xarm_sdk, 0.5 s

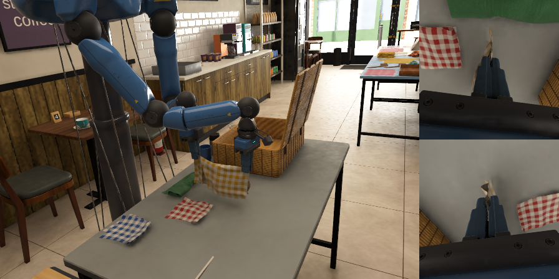R 565 -32 953, -6 1 -100, -14 -99 0, 8. L 330 2 954, 10 -2 -99, 14 99 0, 2. Base. Camera 997 -980 1451, -49 80 -34, 87 49 -7
right.set_servo_cartesian([565.2, -32.1, 953.4, 179.9, 3.7, -8.3])
right.set_gripper_position(70)
left.set_servo_cartesian([329.8, 2.2, 953.6, -179.8, 6.1, 171.9])
left.set_gripper_position(20)
base.move(0.0, 0.0, 0.0)

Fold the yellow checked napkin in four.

right.set_servo_cartesian([565.2, -68.7, 953.0, 179.9, 3.7, -8.4])
right.set_gripper_position(45)
left.set_servo_cartesian([329.6, -35.1, 953.2, -179.6, 6.1, 172.0])
left.set_gripper_position(23)
base.move(0.8, 34.2, 0.0)
